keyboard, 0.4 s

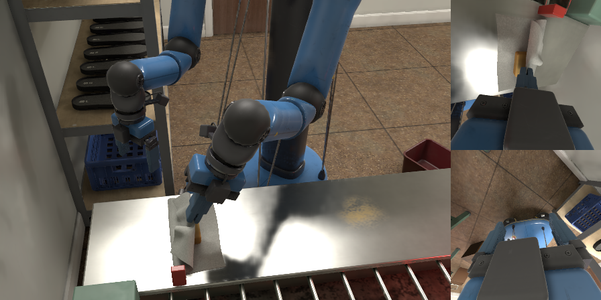R -215 703 806, 0 100 0, -80 0 61, 94. L -60 614 542, -42 90 -7, -89 -43 -15, 2. Camera 1428, 0 64 76, 100 0 0

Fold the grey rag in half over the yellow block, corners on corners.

L> d18 f10 w3 k3 j15 x2
